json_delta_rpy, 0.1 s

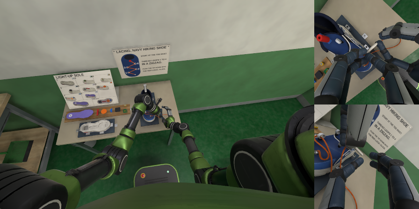R 550 -116 132, 97 26 -3, 20 -68 71, 13, tips 0 -16 146, 12 15 147, -12 14 146. L 548 -60 142, 42 -14 -90, -71 -67 -22, 0, tips 0 5 145, 12 -8 147, -12 -1 146. Base. Head -8 60. Camera 99 -10 1003, 49 -7 -87, -14 -99 0

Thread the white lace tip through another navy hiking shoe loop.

{"right": {"position": {"x": 1.4, "y": 2.1, "z": -0.7}, "rotation": {"roll": 0.6, "pitch": 3.0, "yaw": 1.6}}, "left": {"position": {"x": 1.3, "y": 6.3, "z": -0.1}, "rotation": {"roll": 0.8, "pitch": 0.5, "yaw": 0.6}}}
